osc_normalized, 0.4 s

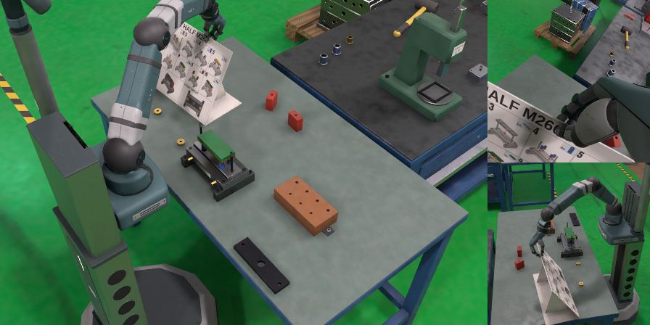R 620 379 264, -25 26 -93, 97 4 -25, 0, tips 15 40 124, 24 55 125, 7 54 125. Base. Camera -333 -1076 1411, 42 55 -72, 79 -61 -1

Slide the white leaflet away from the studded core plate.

[-0.005, 0.008, -0.003, 0.000, 0.000, 0.000, 1.00, -0.003, -0.056, 0.018, 0.004, 0.019, 0.007, 0.002, 0.038, 0.015, 0.000, 0.000, 0.000]
